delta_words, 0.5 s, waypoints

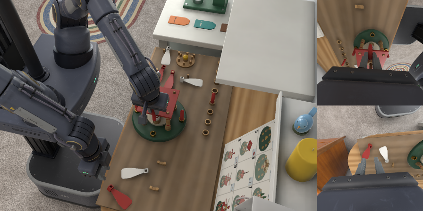R -196 949 439, 13 99 -3, 26 0 97, 26. L -41 924 653, 7 97 24, -96 0 29, 13. Base. Camera 1106, -2 81 59, 100 3 0

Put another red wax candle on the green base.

R right 0 L left 6 down 75 near 3 ccw 1 close 6 B500500500
